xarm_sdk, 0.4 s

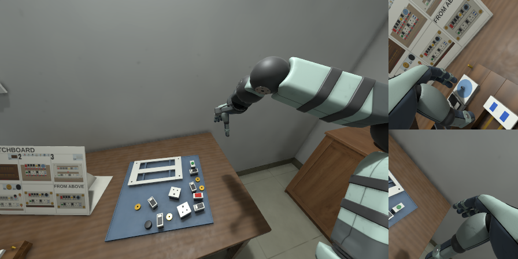R 512 -230 1127, 0 0 -100, 100 0 0, 81, tips 13 -10 103, 18 89 104, 3 90 105, -11 90 102. L 367 595 876, -9 1 -100, -97 21 9, 58, tips 13 -6 104, 20 -75 105, 5 -77 106, -8 -34 55. Base. Camera 138 -19 1412, 78 -21 -59, -26 -97 0
right.set_servo_cartesian([512.4, -229.5, 1127.4, -179.9, 0.2, 90.0])
right.set_gripper_position(850)
right.move_thumb(12.5, -10.3, 103.3)
right.move_index(17.8, 89.0, 104.3)
right.move_middle(3.3, 89.6, 105.3)
right.move_ring(-10.6, 89.9, 102.2)
left.set_servo_cartesian([367.0, 595.0, 875.7, 174.9, -0.3, -101.9])
left.set_gripper_position(609)
left.move_thumb(12.7, -5.7, 104.5)
left.move_index(20.2, -75.3, 105.4)
left.move_middle(5.1, -76.7, 105.8)
left.move_ring(-8.3, -33.5, 55.4)
base.move(0.0, 0.0, 0.0)

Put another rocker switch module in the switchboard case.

right.set_servo_cartesian([511.5, -231.3, 1127.3, -179.9, 0.0, 90.0])
left.set_servo_cartesian([385.0, 481.7, 883.2, 175.8, -0.2, -132.7])
left.set_gripper_position(581)
left.move_thumb(12.8, -5.7, 104.5)
left.move_index(20.3, -73.6, 105.4)
left.move_middle(5.1, -73.5, 104.8)
left.move_ring(-8.3, -33.5, 55.5)
base.move(-0.1, -0.1, 0.0)
